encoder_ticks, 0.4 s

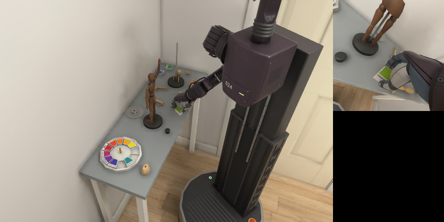R joints -58 10 10 131 -25 -68 84, 105 -328 75, -3 -3 -100, 30 -95 2, 37, tips 13 14 105, 20 64 105, 5 64 105, -9 35 47, -18 35 43. Torso joints 822. Base. Camera 757 472 1042, -42 -59 -69, -82 58 0
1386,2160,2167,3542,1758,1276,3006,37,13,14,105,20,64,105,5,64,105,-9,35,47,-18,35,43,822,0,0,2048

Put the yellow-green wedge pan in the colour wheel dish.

1392,2158,2164,3542,1755,1269,3003,22,14,32,101,19,54,104,5,53,102,-9,35,47,-18,35,43,822,22,14,2115
